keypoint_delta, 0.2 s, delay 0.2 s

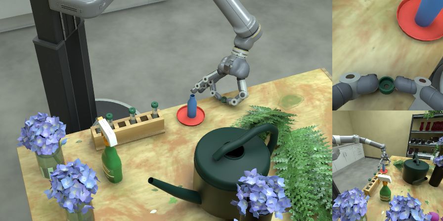R 204 1362 1392, -31 81 -50, -83 3 56, 20, tips 0 -24 157, 30 110 168, 0 19 159, -30 110 168. Camera 1378, 0 71 70, 100 0 0

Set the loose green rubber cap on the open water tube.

R480481469536540581561539565t500502499i500500500m500497499r500501500
